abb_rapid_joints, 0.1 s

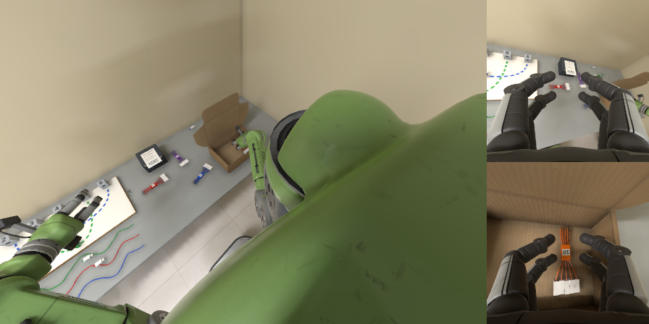R joints 41 -3 19 79 37 -66 60, 526 -501 61, 63 -20 -75, -5 -97 22, 37, tips 18 -27 146, 18 26 147, -18 27 146, -18 -27 146. L joints 15 -19 38 118 72 -106 123, 530 157 355, 76 -44 -49, -24 -88 41, 38, tips 18 27 147, 18 -27 146, -18 -27 146, -18 26 147. Torso joints 795. Base. Head -47 58. Camera 80 -52 827, 36 -39 -85, -73 -68 0
T_ROB_R: MoveAbsJ [41.3,-2.8,18.8,78.5,36.6,-66.4,60.2], vmax, fine, tool0;
T_ROB_R: g_MoveTo 36.9;
T_ROB_R: Set_thumb [18.4,-26.5,146.4];
T_ROB_R: Set_index [18.4,26.3,146.5];
T_ROB_R: Set_middle [-18.4,26.8,146.5];
T_ROB_R: Set_ring [-18.4,-26.9,146.5];
T_ROB_L: MoveAbsJ [15.3,-18.6,38.3,118.4,71.9,-105.7,123.1], vmax, fine, tool0;
T_ROB_L: g_MoveTo 38.3;
T_ROB_L: Set_thumb [18.4,27.2,146.8];
T_ROB_L: Set_index [18.4,-27.1,146.4];
T_ROB_L: Set_middle [-18.4,-27.1,146.4];
T_ROB_L: Set_ring [-18.4,26.5,146.9];
Set_torso [794.8];
Set_base [0.0,0.0,0.0];
Set_head [-47.2,58.0];

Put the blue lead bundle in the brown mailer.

T_ROB_R: MoveAbsJ [41.9,-5.7,23.5,83.4,38.4,-74.3,64.6], vmax, fine, tool0;
T_ROB_R: g_MoveTo 37.3;
T_ROB_R: Set_thumb [18.4,-26.9,146.4];
T_ROB_R: Set_index [18.4,26.8,146.5];
T_ROB_R: Set_middle [-18.4,27.3,146.4];
T_ROB_R: Set_ring [-18.4,-27.4,146.4];
T_ROB_L: Set_index [18.4,-27.5,147.0];
T_ROB_L: Set_middle [-18.4,-27.5,147.0];
T_ROB_L: Set_ring [-18.4,26.8,147.0];
